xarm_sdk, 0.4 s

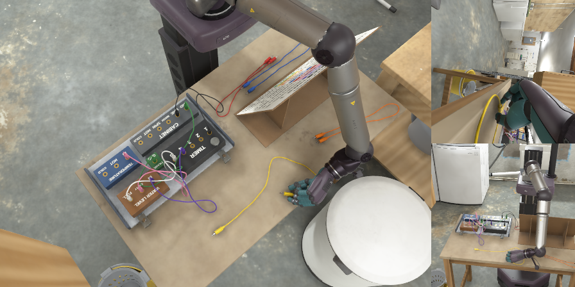R 547 -101 -1, -60 -56 -57, 65 -76 6, 11, tips 14 28 124, 15 65 125, 7 43 74, -10 40 66, -22 39 60. Base. Camera 671 -431 1149, -33 21 -92, 63 77 -5
arm.set_servo_cartesian([547.0, -100.6, -0.7, 173.9, 54.8, 35.5])
arm.set_gripper_position(95)
arm.move_thumb(13.5, 28.5, 124.4)
arm.move_index(15.3, 65.0, 125.4)
arm.move_middle(6.6, 43.4, 74.1)
arm.move_ring(-9.6, 40.4, 65.8)
arm.move_little(-21.5, 38.8, 59.5)
base.move(0.0, 0.0, 0.0)

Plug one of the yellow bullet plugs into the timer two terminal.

arm.set_servo_cartesian([546.5, -100.7, -6.3, 173.9, 54.7, 35.5])
arm.set_gripper_position(51)
arm.move_thumb(15.5, 33.6, 124.2)
arm.move_index(15.9, 59.9, 125.4)
arm.move_middle(6.5, 43.5, 74.3)
arm.move_little(-21.2, 38.8, 59.0)
base.move(0.0, -0.2, 0.0)
